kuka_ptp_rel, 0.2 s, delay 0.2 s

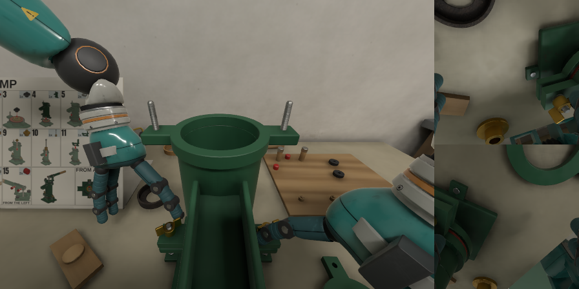R joints 53 58 -66 138 -117 73 59, 257 -100 81, -2 31 -95, -88 -46 -13, 126, tips 0 -74 145, 12 74 147, -12 74 147. L joints 105 48 -123 100 -51 46 -61, 375 136 74, -30 -19 -93, -19 -95 25, 126, tips 0 76 145, 12 -74 147, -12 -74 147. Torso joints 481. Base. Head 0 30. Camera 198 0 310, 87 0 -50, 0 -100 0

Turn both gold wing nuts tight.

R: PTP_REL {A1 0.77, A2 -0.52, A3 0.42, A4 -1.79, A5 1.22, A6 -0.11, A7 -1.20}
L: PTP_REL {A1 0.50, A2 -0.32, A3 -0.43, A4 1.76, A5 -0.79, A6 -1.35, A7 1.77}
